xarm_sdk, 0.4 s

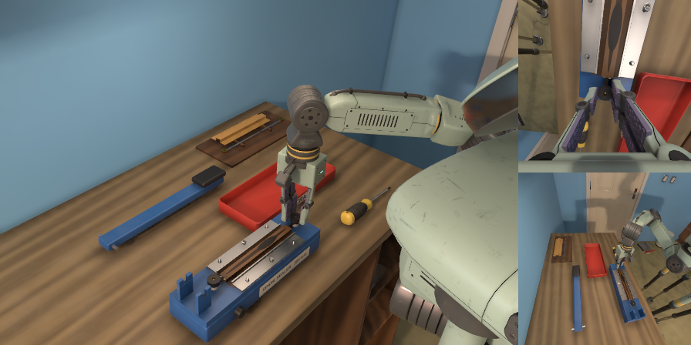R 580 3 94, 0 0 -100, 91 42 0, 23. Base. Camera -90 548 793, 68 -45 -57, -53 -85 4
arm.set_servo_cartesian([579.9, 3.4, 94.3, -179.9, 0.0, 114.8])
arm.set_gripper_position(163)
base.move(0.0, 0.0, 0.0)

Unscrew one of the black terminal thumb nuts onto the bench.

arm.set_servo_cartesian([579.9, 4.3, 94.3, -179.9, 0.0, 170.6])
arm.set_gripper_position(136)
base.move(-0.1, -0.2, 0.0)
